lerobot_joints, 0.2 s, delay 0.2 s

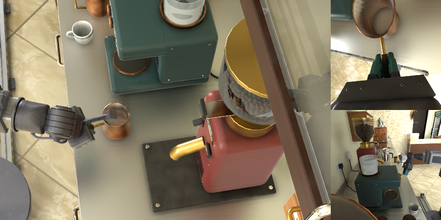R joints 21 5 5 21 -81 -37, 484 -96 84, 27 28 -92, 28 -94 -20, 16. Torso joints 672. Camera 528 -727 1430, 12 44 -89, 98 -17 4
{"j1.pos": 20.8, "j2.pos": 5.5, "j3.pos": 5.5, "j4.pos": 21.1, "j5.pos": -81.0, "j6.pos": -37.2, "grip.pos": 17, "t1.pos": 672.3}

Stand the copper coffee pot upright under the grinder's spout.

{"j1.pos": 20.9, "j2.pos": 5.2, "j3.pos": 5.2, "j4.pos": 21.3, "j5.pos": -80.9, "j6.pos": -37.3, "grip.pos": 1, "t1.pos": 691.0}
